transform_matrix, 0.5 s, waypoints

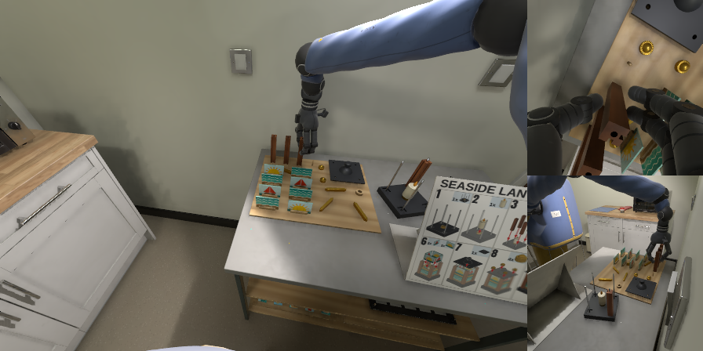R 884 96 103, 0 0 -100, -84 -54 0, 32, tips 0 -28 176, 15 27 178, -15 27 178. Base. Camera 137 24 611, 70 23 -68, 32 -95 0
matrix: 0.544 -0.839 -0.003 0.884 -0.839 -0.544 -0.001 0.096 -0.001 0.003 -1.000 0.103; gripper: 0.032; thumb: 0.000 -0.028 0.176; index: 0.015 0.027 0.178; middle: -0.015 0.027 0.178
base: 0.000 0.000 0.000

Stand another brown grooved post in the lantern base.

matrix: 0.544 -0.839 0.000 0.884 -0.839 -0.544 0.000 0.096 0.000 0.000 -1.000 0.094; gripper: 0.027; thumb: 0.000 -0.025 0.176; index: 0.015 0.023 0.178; middle: -0.015 0.023 0.178
